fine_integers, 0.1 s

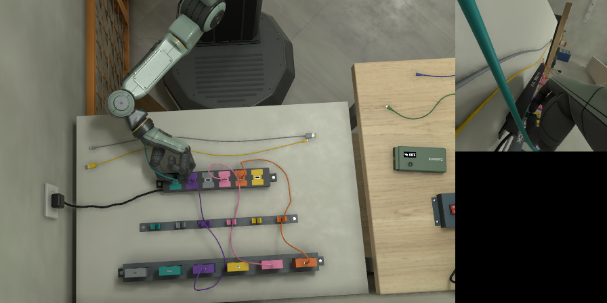R 617 -183 889, 91 3 -41, -6 100 -4, 1, tips 20 41 129, 24 68 133, 8 54 76, -13 52 68. Base. Camera 818 -55 2269, -20 1 -98, 5 100 0
61727,-18331,88937,-839,19940,-53,106,1981,4114,12940,2416,6847,13284,828,5414,7554,-1346,5207,6775,0,0,0

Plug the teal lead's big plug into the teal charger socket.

61761,-18573,88731,-573,19958,364,0,2470,6151,11785,2888,4725,11852,826,5416,7544,-1345,5216,6777,1,0,1
